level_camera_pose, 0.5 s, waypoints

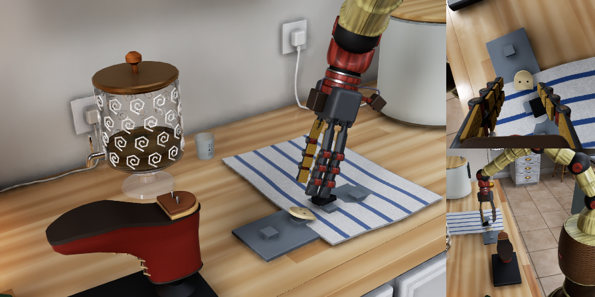R 141 500 896, -29 94 -19, -26 11 96, 61. Camera 589, -2 43 90, 100 5 0
R535625474471594481474511596061

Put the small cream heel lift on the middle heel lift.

R536630475471594482473510596061
